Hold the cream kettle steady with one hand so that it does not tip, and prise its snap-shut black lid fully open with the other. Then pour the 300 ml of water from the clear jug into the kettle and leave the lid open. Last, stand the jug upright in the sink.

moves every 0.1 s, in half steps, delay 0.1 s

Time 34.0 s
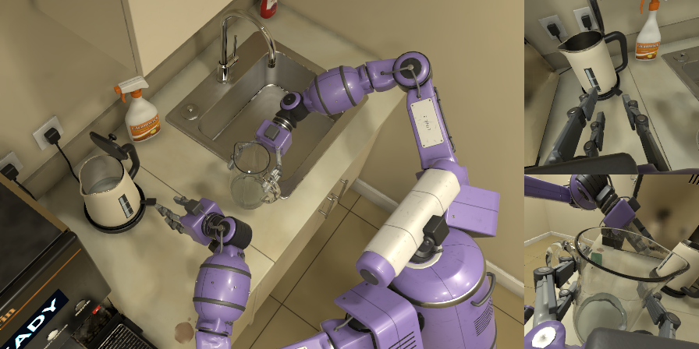C560 R511811431447527420417500555107e619754481 L462812402435557550561499579042e496791288

L540504390475494479500
L540504390476494478500
L537502392478496480500
L532502408481496484500
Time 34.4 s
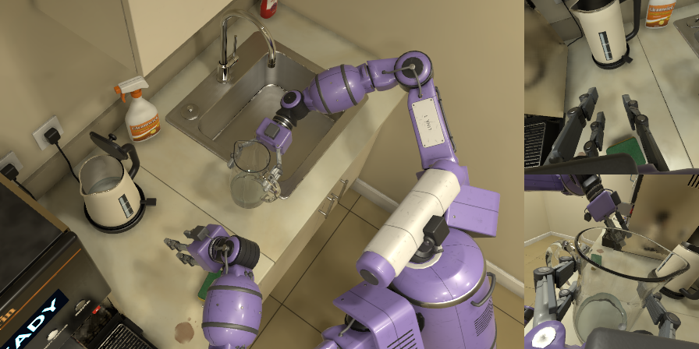C560 R511810430447527420417500555107e619754481 L471813378443573537558505581042e506776271

L524502432487496488500
L514500464492498491500
hold
L499500498
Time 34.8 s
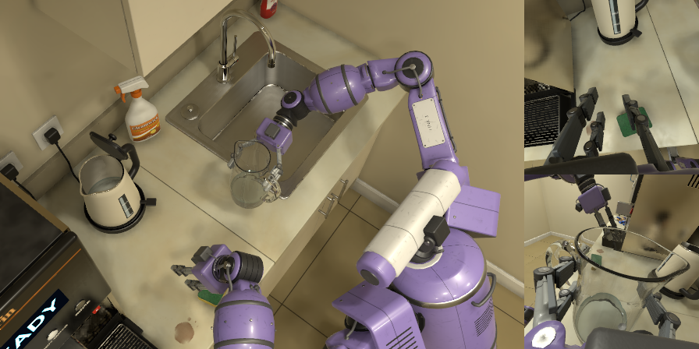C560 R511810430447527420417500555107e619754481 L476813363449582528557508582042e517762262

hold
hold
R503496500
L502500499
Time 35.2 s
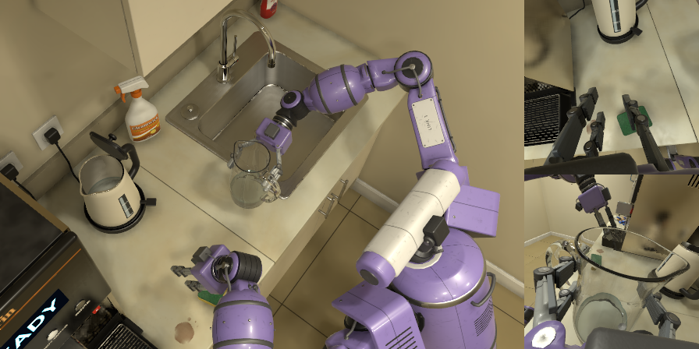C560 R511810430447527420417500555107e619754481 L476814363450582528557507582042e517762262

L500502500
hold
hold
hold
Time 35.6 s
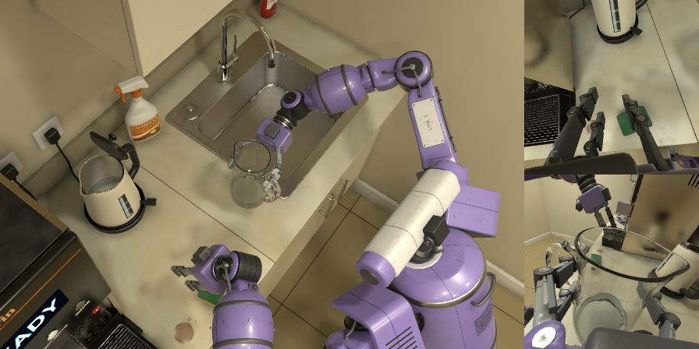C560 R511810430447527420417500555107e619754481 L476814363450582528557507582042e516763262

R482490491496502495500
R459486480492506494500
R436484468486508493500
R422482464482510491500
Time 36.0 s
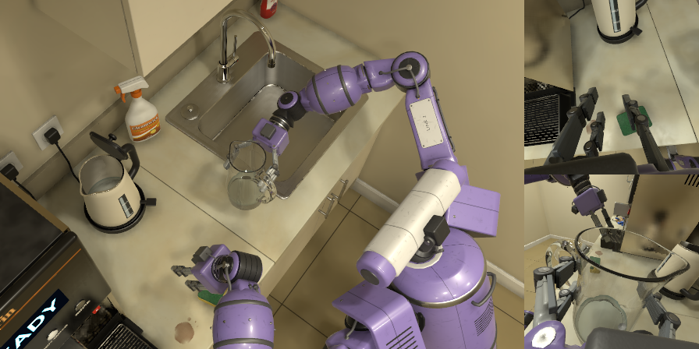C560 R507809429446526420418504557107e615754480 L476814363450582527557508582042e516763262

R417480461482512489500
R417480461482512489500e431506474
R418478459481512490500e431508472
R417478461481512490500
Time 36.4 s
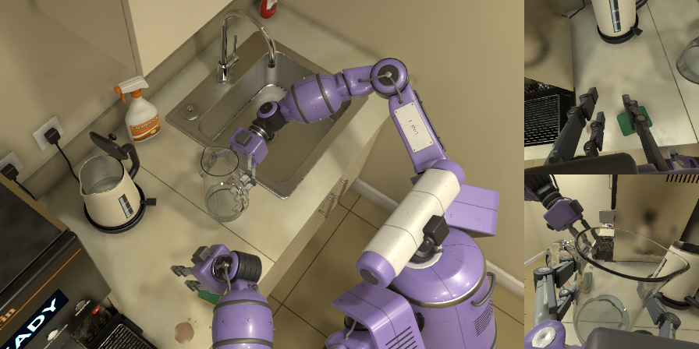C560 R489806420441519421423518561107e601757476 L476814363450582527557508582042e516763262

R417480461482512489500 L502500499
R417478461482512489500
R420476461481512490500
R418476462481512490500
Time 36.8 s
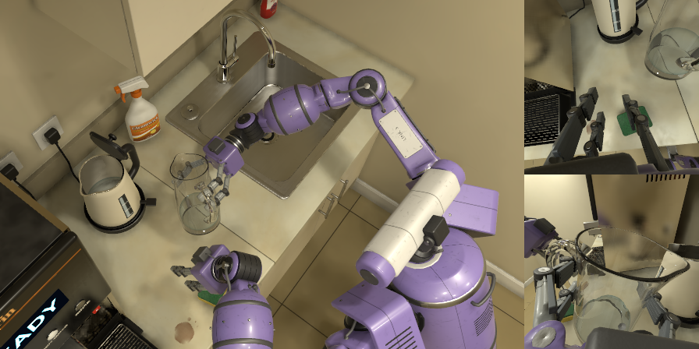C560 R470802412436513424430532564107e587761469 L476814363450582527557508582042e516763262

R418478462481512490500
R420478461481512490500
R422478464481510490500
R423478465481510490500
